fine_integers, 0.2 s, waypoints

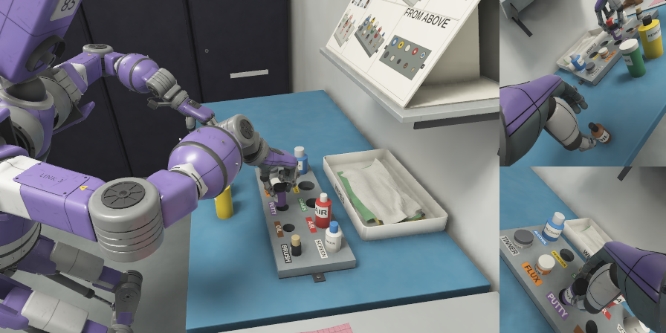R 620 -53 89, 5 3 -100, 93 37 6, 24, tips 15 25 124, 24 64 126, 6 63 125, -10 43 56. L 441 255 87, 10 -4 -99, -92 39 -11, 48, tips 15 -15 125, 24 -78 126, 7 -79 126, -10 -40 66. Base. Camera 501 -762 597, 6 85 -52, 99 -12 -8
61982,-5312,8934,17521,25713,800,2362,1545,2472,12442,2408,6362,12623,648,6307,12497,-987,4260,5630,44135,25497,8737,-17016,25618,-1458,4794,1465,-1543,12469,2378,-7818,12556,670,-7856,12570,-988,-3992,6561,0,0,0

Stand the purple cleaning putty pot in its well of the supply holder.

62430,-4997,8480,17514,25683,845,869,1719,3888,12130,2252,5478,12384,624,5799,12294,-983,4224,5647,44125,25495,8739,-17017,25620,-1466,4812,1476,-1520,12469,2376,-7835,12558,674,-7861,12566,-988,-3991,6570,5,0,0
